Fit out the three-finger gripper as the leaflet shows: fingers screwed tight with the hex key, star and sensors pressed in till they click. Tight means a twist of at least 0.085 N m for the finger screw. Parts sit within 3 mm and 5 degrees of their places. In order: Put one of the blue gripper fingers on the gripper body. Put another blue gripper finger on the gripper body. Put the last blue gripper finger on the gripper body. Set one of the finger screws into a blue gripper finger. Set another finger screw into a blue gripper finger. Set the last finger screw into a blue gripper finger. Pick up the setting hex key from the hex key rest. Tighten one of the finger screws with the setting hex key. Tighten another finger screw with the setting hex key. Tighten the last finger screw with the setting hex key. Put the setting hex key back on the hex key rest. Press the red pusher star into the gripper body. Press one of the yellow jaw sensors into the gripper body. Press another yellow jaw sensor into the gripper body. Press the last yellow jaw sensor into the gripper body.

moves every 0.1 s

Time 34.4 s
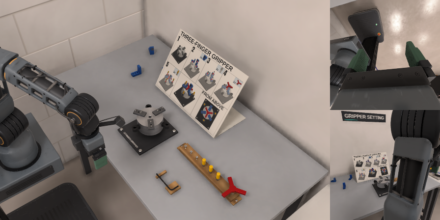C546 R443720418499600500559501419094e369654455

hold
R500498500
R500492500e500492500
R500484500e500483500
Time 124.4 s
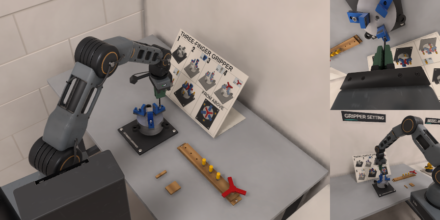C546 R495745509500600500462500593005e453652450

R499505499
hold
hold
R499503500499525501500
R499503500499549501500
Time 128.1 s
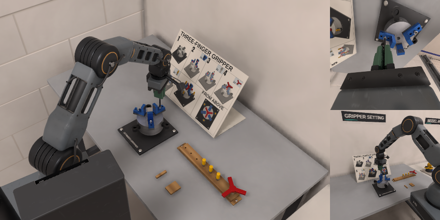C546 R495745509499600500458500409005e453652450

R501499500500441499500
R501499500500441499500
R501499500500441499500
R501499500500441499500
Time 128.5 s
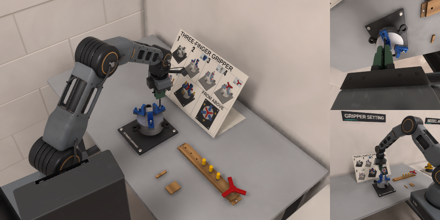C546 R495745509498600500543501410005e453652450

R501500501501441499500
R500500501501442499500
R500500501501441499500
R500500501501441499500
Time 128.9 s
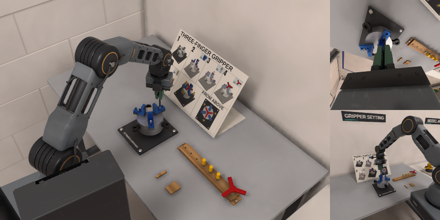C546 R495745509499600500597501476005e453652451

R500500501501441499500
R500500501501441499500
R500500501501441500500
R500500501500441500500
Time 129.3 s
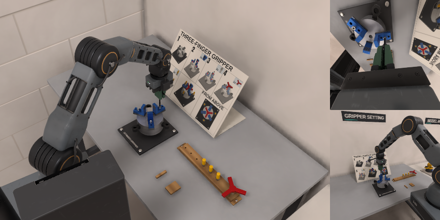C546 R495745509500600500580501561005e453652450

R500500500500441500500
R499500500501441500500
R499500500501441500500
R499500500500446500500
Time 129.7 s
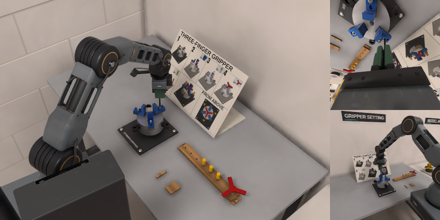C546 R495745509500600500492500600005e453652450

R499503500500466500500
R499505499500488501500
R499504499500498501500
hold
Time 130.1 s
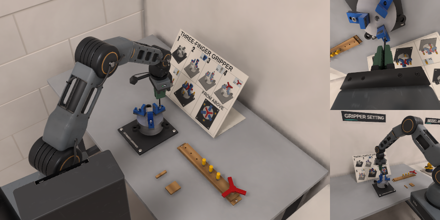C546 R495746509500600501462499593005e453652450

R499504500
hold
R499504500499504501500
R499504500500525501500
R499504499500548501500
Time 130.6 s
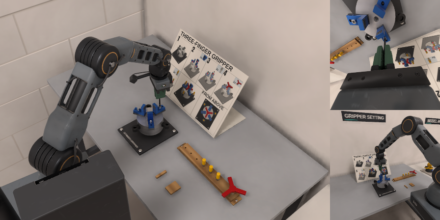C546 R495746509500600500476500597005e453652451

R499504499500558501500
R499504500499560501500
R499504500499560501500
R499504500500561501500
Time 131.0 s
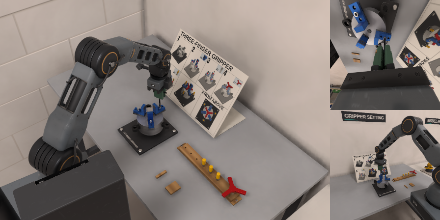C546 R495746509500600500559500581005e453652451

R499504500500560501500
R500504501500560501500
R500504501500560501500
R500504501501560501500
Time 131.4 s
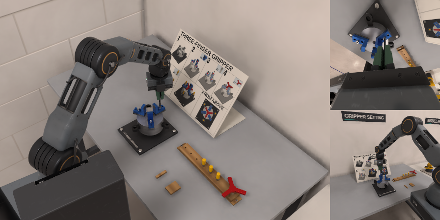C546 R495746509500600499599501517005e453652451

R500503501501561500500
R500503501500561500500
R500503501500560500500
R501503501501560500500
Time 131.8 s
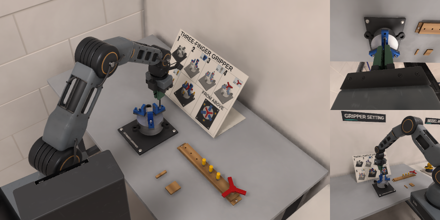C546 R495746509499600499567500426005e453652451

R501503500501560500500
R501503500500561500500
R501503500500561500500
R501503500500560500500
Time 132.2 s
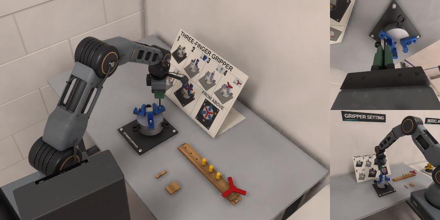C546 R495746509499600500485500401005e453652451

R501503500500560500500
R501503500500560500500
R501503500500561500500
R501503499500560500500
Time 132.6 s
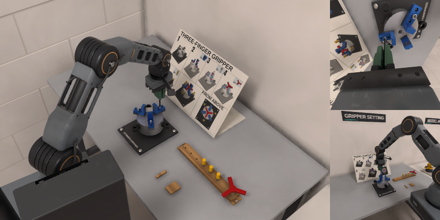C546 R495746509499600500414500449005e453652451

R501503499500560501500
R500503499499556501500
R500501499499536500500
R500499499499509500500
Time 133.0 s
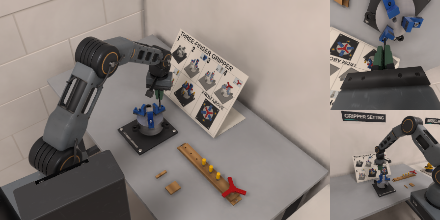C546 R495746509499600501402499520005e453652450

R500499499499479500500
R501499499499455500500
R500499499500444499500
R501499499500441499500
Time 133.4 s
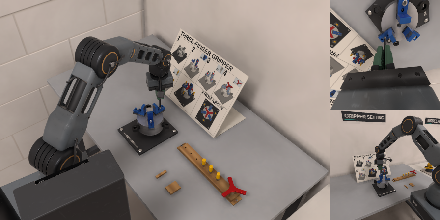C546 R495746509499600500403499476005e453652450

R501499499500441499500
R501499499499441499500
R501499500499441499500
R501499500500441499500
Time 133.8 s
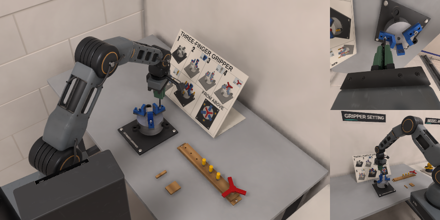C546 R495746509499600500457500410005e453652451

R501499500500441499500
R501499500500441499500
R501499500500441499500
R501499500501441499500
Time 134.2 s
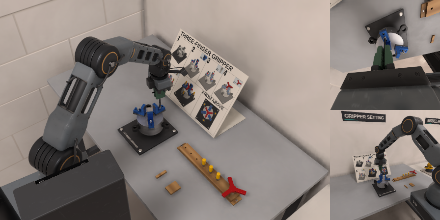C546 R495745509499600500553500415005e453652451

R501499500501441499500
R501499501500442499500
R501499501500442499500
R501499501501441499500
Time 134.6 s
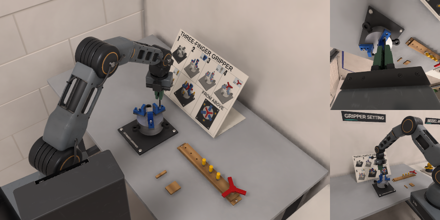C546 R495745509499600499599501487005e453652451

R500500500501441499500
R500500501501441499500
R500500501500441500500
R500500500500441500500
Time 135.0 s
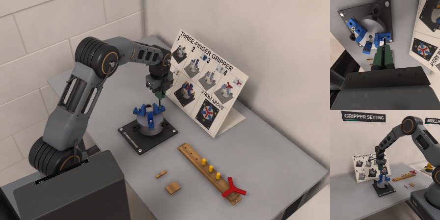C546 R495745509499600500579501561005e453652451

R500500500501441500500
R500500500501442500500
R500500500500441499500
R500500500500445499500
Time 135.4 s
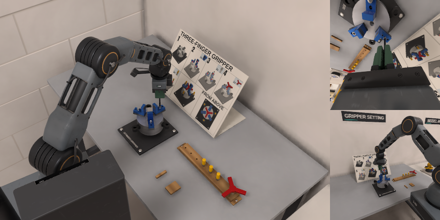C546 R495745509499600500492500600005e453652451

R500502500500466500500
R500505499500488500500
hold
hold
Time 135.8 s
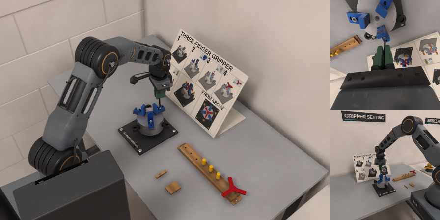C546 R495746509500600500462500593005e453652451

hold
R500505500500525500500
R500505500500550501500
R500505500500559501500
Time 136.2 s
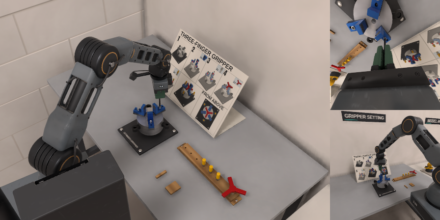C546 R495746509500600500496500600005e453652451

R500505500499560501500
R500504500499560500500
R499504500500560500500
R500504500500561500500
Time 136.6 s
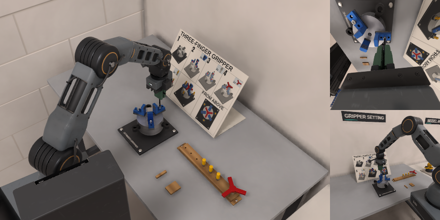C546 R495746509500600500567500574005e453652451

R500504500500560501500
R500504501500561501500
R500504501500560500500
R500504501500560500500
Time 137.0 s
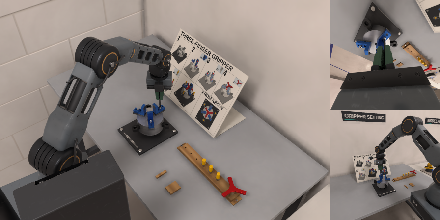C546 R495746509499600500599500484005e453652451

R500504501500561500500
R501504501501561500500
R501504501501560500500
R501504500500560500500
